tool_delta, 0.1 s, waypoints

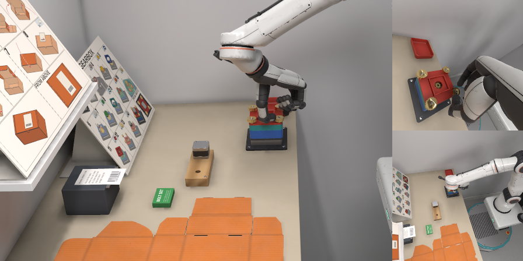R 164 792 1630, 3 100 1, 84 -3 55, 14, tips 24 42 155, 25 92 156, 9 61 105, -14 57 94, -30 56 85. Base. Camera 1677, -4 44 90, 100 9 0

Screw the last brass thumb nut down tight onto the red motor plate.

R502501502499504422499t500500500i500499500m500500500l500500499 B500500500
